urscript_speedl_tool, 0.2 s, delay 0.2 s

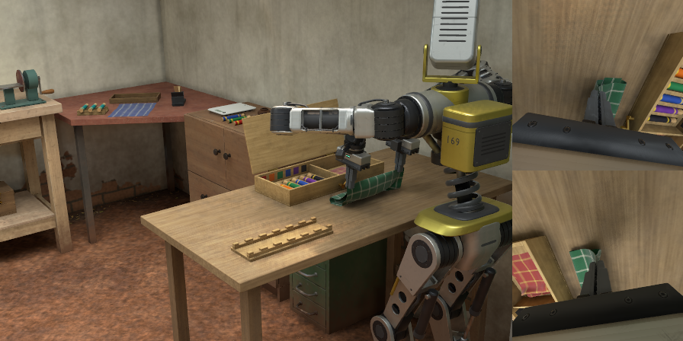R 475 750 2181, -8 99 11, 61 13 -79, 2. L 283 749 2031, -8 99 10, -60 -13 79, 2. Base. Camera 833, -1 32 95, 100 4 0

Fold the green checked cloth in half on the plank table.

speedl(in_tool([-0.003, 0.143, 0.088, 0.21, 0.01, 0.00]), a=5) # right
rq_move(248) # right
speedl(in_tool([0.000, -0.141, 0.082, -0.19, 0.03, 0.01]), a=5) # left
rq_move(248) # left
set_base([0.000, 0.000, 0.00])
